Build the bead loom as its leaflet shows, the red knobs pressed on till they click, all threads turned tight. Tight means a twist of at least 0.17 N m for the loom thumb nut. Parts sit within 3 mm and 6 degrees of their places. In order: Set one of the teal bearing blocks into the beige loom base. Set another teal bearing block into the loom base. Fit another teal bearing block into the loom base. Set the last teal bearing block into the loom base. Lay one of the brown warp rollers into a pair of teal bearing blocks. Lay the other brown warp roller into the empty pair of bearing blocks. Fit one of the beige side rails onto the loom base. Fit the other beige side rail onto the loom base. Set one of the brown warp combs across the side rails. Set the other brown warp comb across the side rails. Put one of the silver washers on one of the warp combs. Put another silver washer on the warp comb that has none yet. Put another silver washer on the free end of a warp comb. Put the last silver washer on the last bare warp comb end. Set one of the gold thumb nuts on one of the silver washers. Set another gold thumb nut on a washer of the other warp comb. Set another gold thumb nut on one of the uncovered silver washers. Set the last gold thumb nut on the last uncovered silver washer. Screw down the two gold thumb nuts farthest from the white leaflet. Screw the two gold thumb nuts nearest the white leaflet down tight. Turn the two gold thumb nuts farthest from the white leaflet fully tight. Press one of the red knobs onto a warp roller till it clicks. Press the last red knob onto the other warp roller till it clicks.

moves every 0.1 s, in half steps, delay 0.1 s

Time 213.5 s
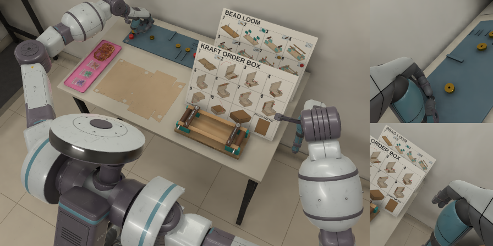C558 R582734388500600500546500589119t521486652i530630654m506630655e580745271 L430807583500600500424500435002t525459633i527428636m509446584e335745482

L524420421500518500500e469466485
L530444405498518501500
L534468390498518501500
L538490380498520501500t500497499
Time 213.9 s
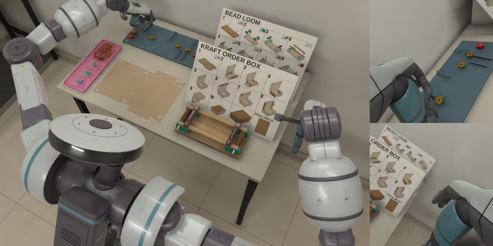C558 R582734388500600500546500589119t521486652i530630654m506630655e580745271 L435791568499600501417500444002t524459633i527428636m509446585e328738478

L540498375498520501500m500500499e466494482
L541502372496518500500i500504498e471492484
L540502370496518500500e476492487
L541502372498518501500m500499499
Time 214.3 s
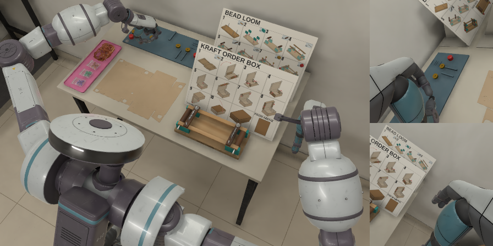C558 R581734388500600500546500589119t521486652i530630654m506630655e580745271 L441789546499600502411500454002t524459633i527428636m509446584e321737474

L542502374498520501500
L544504373497518499500
L544502373497518499500e501494502
L544502373497518499500e507490501
